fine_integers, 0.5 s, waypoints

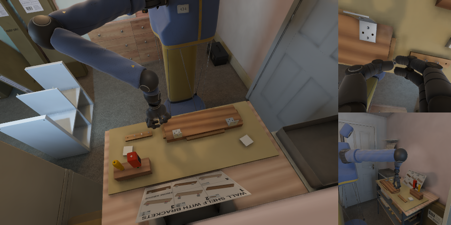R 636 -339 108, 0 0 -100, 12 -99 0, 1, tips 0 -14 158, 15 10 160, -15 9 160. Camera 1126 -333 914, -57 7 -82, 22 97 -7
63556,-33941,10819,31354,1836,73,103,0,-1365,15834,1517,1050,16029,-1517,927,15985

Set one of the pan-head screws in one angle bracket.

65100,-24441,9510,31468,616,81,0,0,-1363,15770,1517,888,15963,-1517,911,15987
